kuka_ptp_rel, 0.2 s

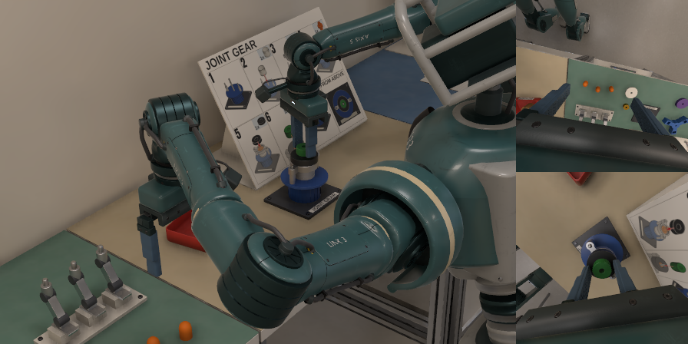R joints 111 32 -110 93 -73 80 -12, 485 -137 125, 0 0 -100, 94 -35 0, 40. L joints 23 109 1 120 119 -102 29, 291 395 251, 0 0 -100, 0 100 0, 110. Torso joints 362. Base. Camera -476 1090 964, 58 -65 -50, -76 -65 -4

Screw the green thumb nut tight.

R: PTP_REL {A1 -1.31, A2 0.24, A3 1.90, A4 -0.33, A5 -0.77, A6 1.45, A7 -25.40}
L: PTP_REL {A1 0.07, A2 0.01, A3 0.00, A4 -0.04, A5 0.04, A6 -0.06, A7 -0.03}
